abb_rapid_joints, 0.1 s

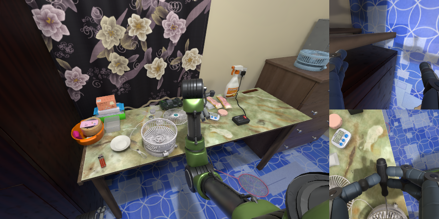R joints 4 39 118 -26 -112 154, 569 -367 905, -8 -46 -88, -99 15 1, 8, tips 0 -14 130, 12 11 130, -12 11 130. L joints -1 -15 105 0 -100 -1, 412 216 439, 50 -1 -86, -86 2 -50, 126, tips 0 75 145, 12 -74 147, -12 -74 147. Torso joints 334. Camera 116 -26 1354, 76 -23 -61, -29 -96 0
T_ROB_R: MoveAbsJ [4.3,38.6,117.6,-26.0,-112.5,154.3], vmax, fine, tool0;
T_ROB_R: g_MoveTo 8.3;
T_ROB_R: Set_thumb [0.0,-14.2,130.2];
T_ROB_R: Set_index [11.5,11.4,129.6];
T_ROB_R: Set_middle [-11.5,11.0,130.2];
T_ROB_L: MoveAbsJ [-0.8,-15.2,105.5,-0.3,-100.0,-0.7], vmax, fine, tool0;
T_ROB_L: g_MoveTo 126.1;
T_ROB_L: Set_thumb [0.0,75.2,145.4];
T_ROB_L: Set_index [11.5,-74.1,146.5];
T_ROB_L: Set_middle [-11.5,-74.1,146.5];
Set_torso [334.5];

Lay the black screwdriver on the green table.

T_ROB_R: MoveAbsJ [15.5,35.3,115.8,-1.2,-112.2,165.3], vmax, fine, tool0;
T_ROB_R: g_MoveTo 0.0;
T_ROB_R: Set_thumb [0.0,-5.6,126.5];
T_ROB_R: Set_index [11.5,1.3,122.6];
T_ROB_R: Set_middle [-11.5,3.8,125.3];
T_ROB_L: MoveAbsJ [-0.8,-15.2,105.4,-0.3,-100.0,-0.6], vmax, fine, tool0;
